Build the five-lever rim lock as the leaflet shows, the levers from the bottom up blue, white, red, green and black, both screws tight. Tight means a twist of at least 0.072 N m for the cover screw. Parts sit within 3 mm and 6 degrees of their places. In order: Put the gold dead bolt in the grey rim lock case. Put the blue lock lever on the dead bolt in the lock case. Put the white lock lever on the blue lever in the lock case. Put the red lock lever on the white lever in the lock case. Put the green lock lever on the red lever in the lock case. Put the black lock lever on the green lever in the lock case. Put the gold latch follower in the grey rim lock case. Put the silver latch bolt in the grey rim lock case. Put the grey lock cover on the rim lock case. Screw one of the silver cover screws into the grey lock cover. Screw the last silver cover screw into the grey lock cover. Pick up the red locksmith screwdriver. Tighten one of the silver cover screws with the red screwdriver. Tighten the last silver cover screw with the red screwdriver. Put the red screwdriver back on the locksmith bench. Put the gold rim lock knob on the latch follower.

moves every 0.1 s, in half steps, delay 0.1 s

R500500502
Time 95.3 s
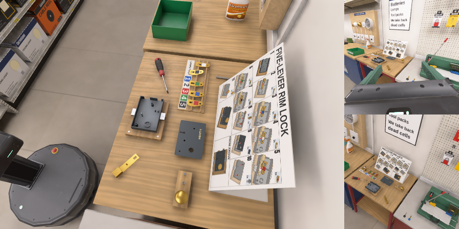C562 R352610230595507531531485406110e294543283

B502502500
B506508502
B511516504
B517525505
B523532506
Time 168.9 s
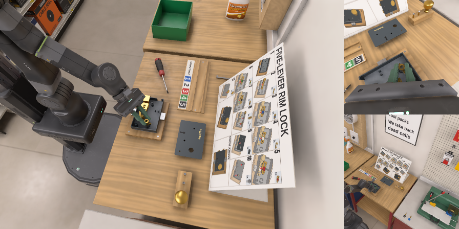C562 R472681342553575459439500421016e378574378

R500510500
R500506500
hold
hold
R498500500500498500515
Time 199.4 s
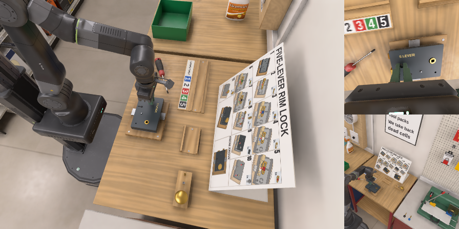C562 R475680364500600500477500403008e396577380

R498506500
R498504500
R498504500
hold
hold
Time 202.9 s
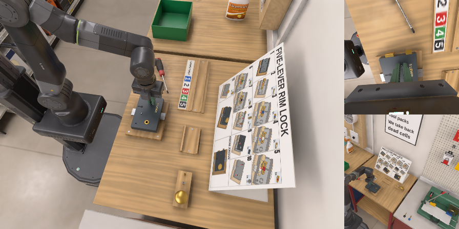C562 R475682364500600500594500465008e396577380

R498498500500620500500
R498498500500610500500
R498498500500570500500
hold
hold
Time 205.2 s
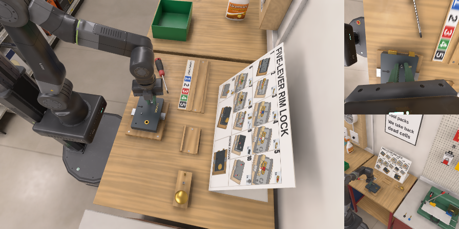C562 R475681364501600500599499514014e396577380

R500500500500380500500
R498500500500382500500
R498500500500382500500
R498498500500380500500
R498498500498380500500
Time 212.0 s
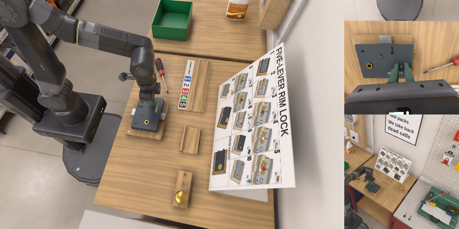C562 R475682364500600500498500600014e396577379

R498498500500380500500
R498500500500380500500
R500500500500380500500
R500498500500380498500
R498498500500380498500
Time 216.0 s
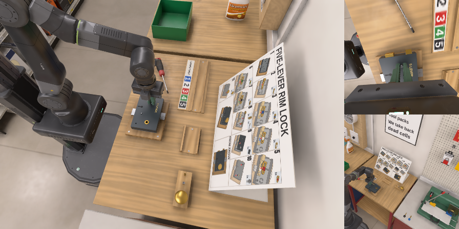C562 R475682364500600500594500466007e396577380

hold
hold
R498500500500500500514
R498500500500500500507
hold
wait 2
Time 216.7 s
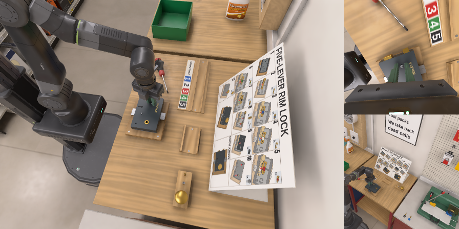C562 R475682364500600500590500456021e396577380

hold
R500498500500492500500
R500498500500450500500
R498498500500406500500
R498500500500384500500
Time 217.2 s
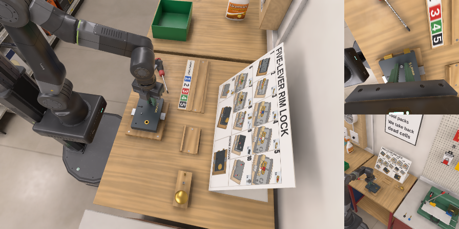C562 R475682364500600500596500470014e396577380

R498500500500380500500
R500500500500380500500
R500498500500380500500
R498498500500380500500
R498498500500380500500
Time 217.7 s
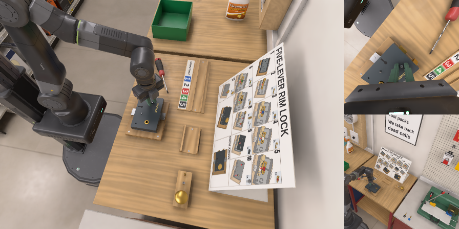C562 R475682364500600500569500572014e396577380

R498500500500380500500
R498500500500380500500
R498500500500380500500
R498498500500380500500
R500498500500380500500
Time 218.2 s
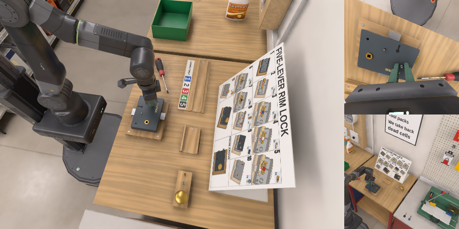C562 R475682364500600500465500594014e396577379

R500498500500380500500
R498500500500380500500
R498500500500380498500
R498500500500382498500
R498498500498382500500
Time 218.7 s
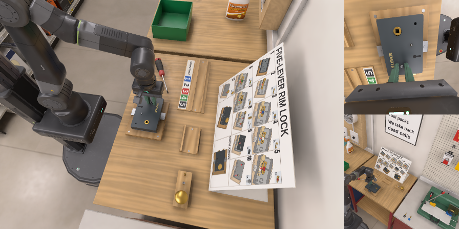C562 R475682364500600500400500509014e396577379

R498498500498380500500
R500498500500380500500
R498500500500380500500
R498500500500388500486
R498498500500430500500
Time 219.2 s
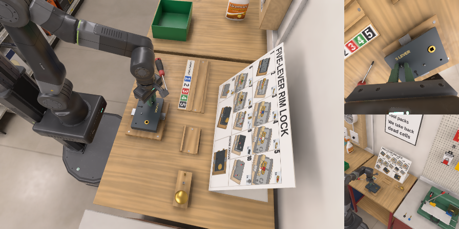C562 R475682364500600500448500414014e396577380

R500498500500474500500
hold
hold
hold
R498500500500510500500
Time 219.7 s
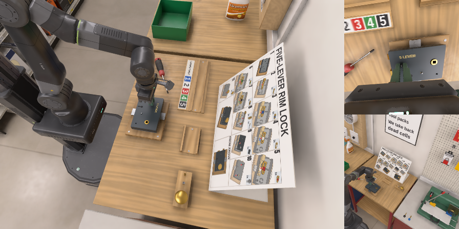C562 R475682364500600500478500402007e396577380

R498500500500550500500
R498500500500594498500
R498500500500616498500
R500500500500620500500
R498500500502620500500
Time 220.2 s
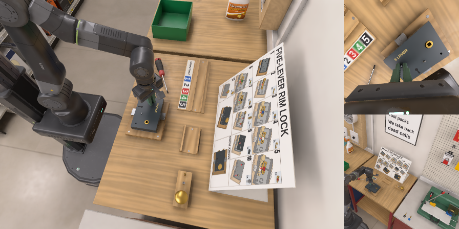C562 R475682364501600500420500440007e396577380

R498500500500620500500
R498500500500620500500
R498500500500620500500
R498500500502620500500
R498500500502620500500
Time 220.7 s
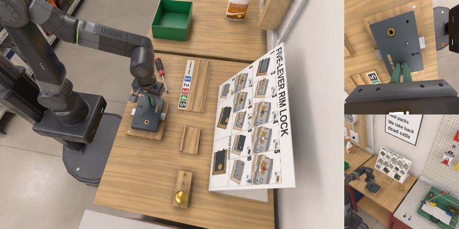C562 R475682364500600500411500546007e396577380

R498500500500620500500
R498500500500620500500
R498500500500620500500
R498500500500620500500
R498500500500618500500
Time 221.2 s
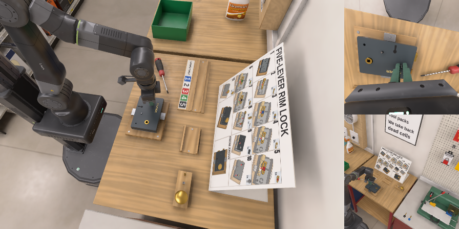C562 R475682364501600500503500600007e396577379

R498500500500618500500
R498500500500620500500
R498500500502620500500
R498500500502620500500
R498500500500620500500
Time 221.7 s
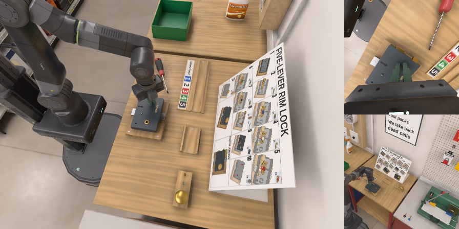C562 R475682364500600500591500541007e396577379

R498500500500620500500
R498500500500612498500
R498500500500570500500
R498500500500526500500
hold
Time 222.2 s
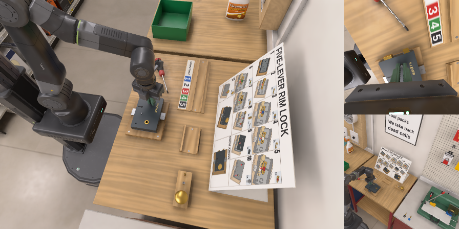C562 R475682364500600500590500457007e396577380

hold
R498500500500498500515
R498500500500500500507
hold
hold
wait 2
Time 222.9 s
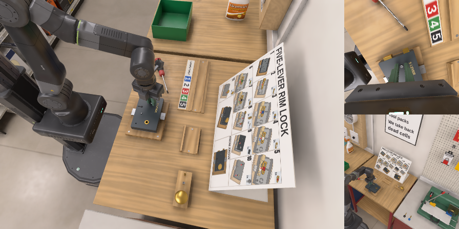C562 R475682364500600500590500456014e396577379

R500498500500490500500
R500498500500450500500
R498498500500406498500
R498498500500384498500
R498500500498380500500
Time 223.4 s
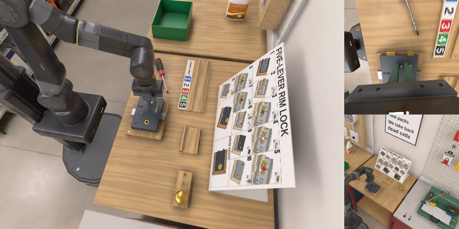C562 R475682364501600500600499502014e396577379

R500500500498380500500
R498500500500380500500
R498498500500380500500
R498498500500380500500
R498498500500380500500
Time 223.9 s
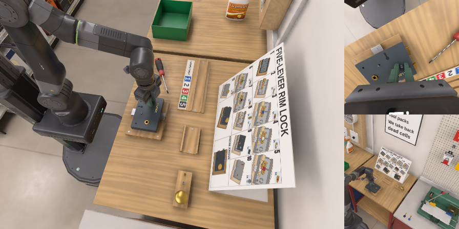C562 R475682364501600500541499591014e396577379

R498500500498380500500
R500500500498380500500
R500500500500380500500
R498498500500382500500
R498498500498380500500
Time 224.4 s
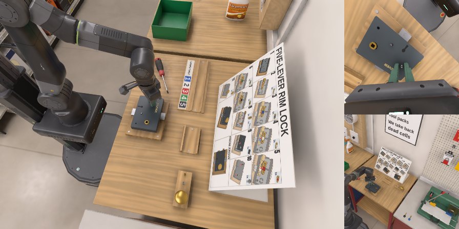C562 R475682364500600501436500577014e396577379

R498498500498380500500
R498500500500380500500
R498500500500380500500
R500500500500380500500
R500498500500380500500
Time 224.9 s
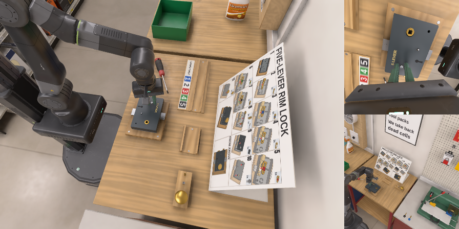C562 R475682364500600500403500476014e396577379

R498498500500380500500
R498498500500380500500
R498500500500390500486
R498500500500430498500
hold
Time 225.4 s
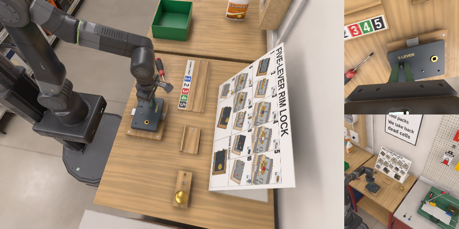C562 R475682364500600500473500404014e397577380

R498498500500496500500
R498498500500508500500
R498498500500550500500
R498498500500596500500
R498498500500616500500
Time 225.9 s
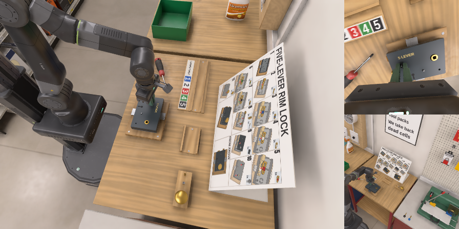C562 R475682364500600500454500411007e396577380

R498498500500620500500
R498498500500620500500
R498498500500620500500
R498498500500620500500
R498498500500620500500
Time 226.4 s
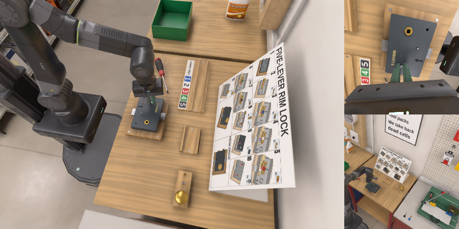C562 R475682364500600500400500503007e396577380

R498498500500620500500
R498498500502620500500
R498498500502620500500
R498498500500620500500
R498498500500620500500
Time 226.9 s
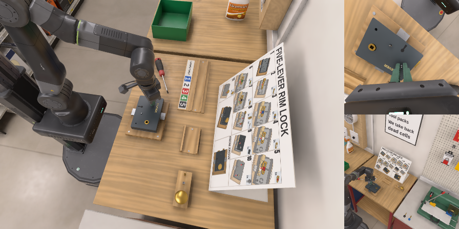C562 R475682364500600500459500591007e396577379

R498498500500620500500
R498498500500620500500
R498498500500620500500
R498498500500620500500
R498498500500620498500
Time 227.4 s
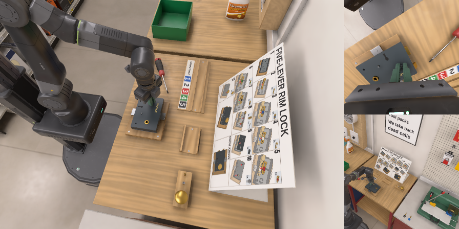C562 R475682364500600500565500576007e396577380

R498498500500618498500
R498498500500618500500
R498498500502620500500
R498498500502612498500
R498498500500570498500
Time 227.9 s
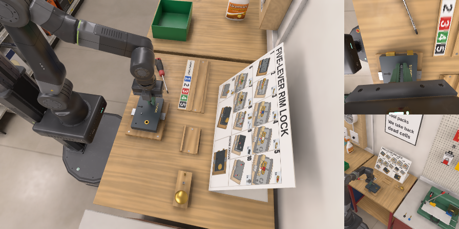C562 R475682364500600500597500476007e396577380

R498498500500526500500
hold
hold
R498498500500500500514
R498498500500500500509
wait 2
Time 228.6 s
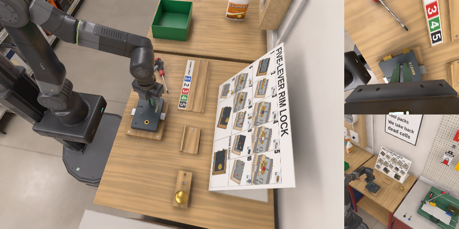C562 R475682364500600500590500456007e396577380

R498500500
hold
hold
hold
R500484496500494500500
R503470488500482500504
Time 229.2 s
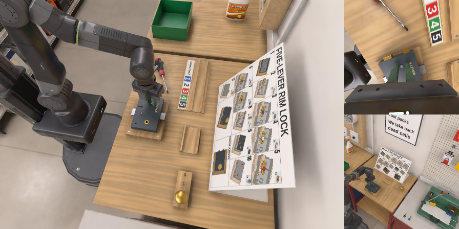C562 R475682364500600500590500456016e396577379

R508470468500446500500
R513480447500412500500
R516484435500396500500
R516484431498394500500
R516486431498392500500
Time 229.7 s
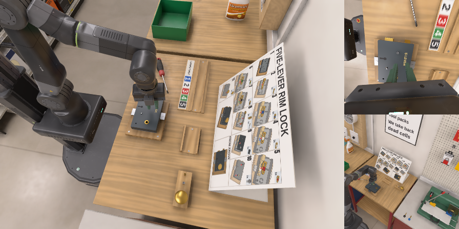C562 R478676354501600500599499513020e397577377

R518488429498392500500
R518490427500392500500
R518492427500392500500
R522492425498392500500
R524494425498392500500
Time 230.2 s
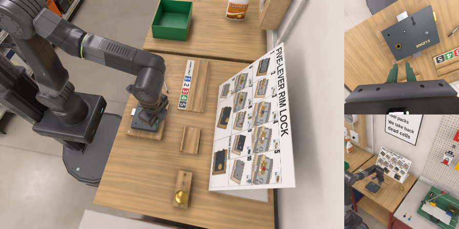C562 R483673335501600501542499591020e405580370

R524498425498392500500
R526498425498394500500
R528500427498394500500
R530504430498392500500
R530506430500392498500
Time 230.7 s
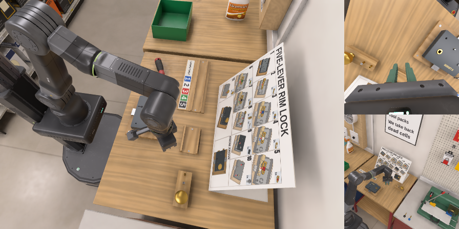C562 R491673314500600500446500584020e416586361

R532506430500392500500
R534508432498392500500
R534510434498392498500
R532510436500392498500
R531510440500396500500
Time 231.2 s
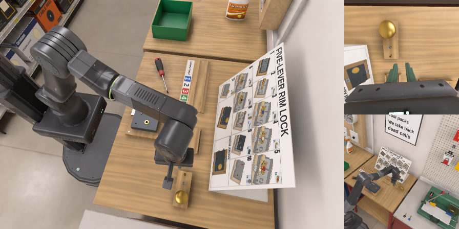C562 R500675295500600500400500499020e428596349

R527510453498418500500
R518506469498444498500
R507500486498470498500
hold
R498500502
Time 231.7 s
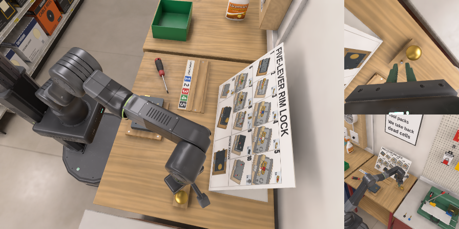C562 R506677284500600500421500438020e435604342

R498500502500500500500
hold
hold
R500504504
R500512504
